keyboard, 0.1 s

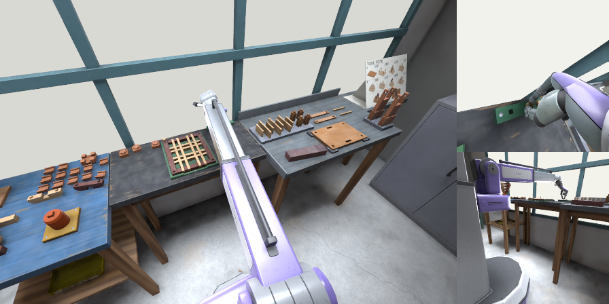R -65 623 926, 0 100 0, 36 0 93, 0, tips 15 37 122, 16 62 122, 7 32 73, -8 28 67, -17 30 58. Base. Camera 1487, 0 68 73, 100 0 0

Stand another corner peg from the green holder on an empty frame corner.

> r6
